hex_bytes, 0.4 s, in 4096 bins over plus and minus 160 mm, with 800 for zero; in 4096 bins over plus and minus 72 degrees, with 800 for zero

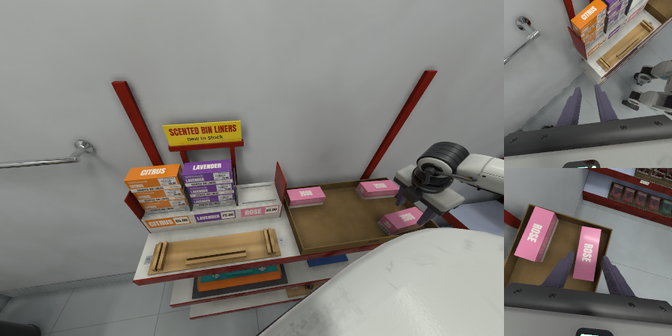R 511 461 314, 40 91 12, 28 0 -96, 62. L -449 207 97, 18 91 38, 90 0 -44, 30. Base. Head -30 41. Camera 561, 0 66 75, 100 0 0

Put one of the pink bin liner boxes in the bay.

7F08098817F97FB809841800800800800800800C3C800800800800800
